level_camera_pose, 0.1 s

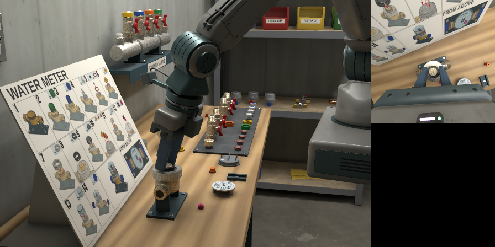R -41 310 823, -26 95 15, 47 -1 88, 29. Camera 401, 0 27 96, 100 1 0
R490577456474595515547499588029

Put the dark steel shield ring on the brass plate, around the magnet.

R490577456474596515547499588026
